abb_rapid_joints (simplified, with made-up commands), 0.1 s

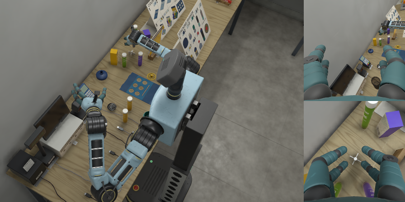R joints 26 39 -11 73 12 -73 143, 572 -533 131, 35 -46 -82, -79 -62 0, 28, tips 19 -22 131, 19 22 131, -19 22 131, -19 -22 131. L joints 13 65 37 141 -74 67 -104, 378 189 575, 65 -71 -29, -76 -55 -35, 112, tips 19 66 131, 19 -66 131, -19 -66 131, -19 66 131. Torso joints 862. Base. Camera -164 795 1737, 20 -51 -84, -88 -47 7
T_ROB_R: MoveAbsJ [25.5,38.8,-11.5,73.0,12.3,-72.8,142.9], v10, fine, tool0;
T_ROB_R: g_MoveTo 28.0;
T_ROB_R: Set_thumb [18.6,-21.8,130.9];
T_ROB_R: Set_index [18.6,22.3,131.3];
T_ROB_R: Set_middle [-18.6,22.3,131.3];
T_ROB_R: Set_ring [-18.6,-22.0,131.3];
T_ROB_L: MoveAbsJ [13.1,65.4,36.7,141.4,-73.9,67.2,-103.8], v10, fine, tool0;
T_ROB_L: g_MoveTo 111.7;
T_ROB_L: Set_thumb [18.6,66.1,131.0];
T_ROB_L: Set_index [18.6,-66.1,131.0];
T_ROB_L: Set_middle [-18.6,-66.1,131.0];
T_ROB_L: Set_ring [-18.6,66.2,131.0];
Set_torso [862.1];
Set_base [0.0,0.0,0.0];

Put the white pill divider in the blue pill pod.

T_ROB_R: MoveAbsJ [26.2,37.4,-12.4,67.2,11.1,-67.3,142.7], v300, fine, tool0;
T_ROB_R: g_MoveTo 27.8;
T_ROB_R: Set_thumb [18.6,-21.6,131.3];
T_ROB_R: Set_index [18.6,22.4,131.4];
T_ROB_R: Set_middle [-18.6,22.4,131.4];
T_ROB_R: Set_ring [-18.6,-22.1,131.3];
T_ROB_L: MoveAbsJ [13.1,65.4,36.8,141.4,-73.8,67.2,-103.8], v10, fine, tool0;
Set_base [-0.1,-0.1,0.0];
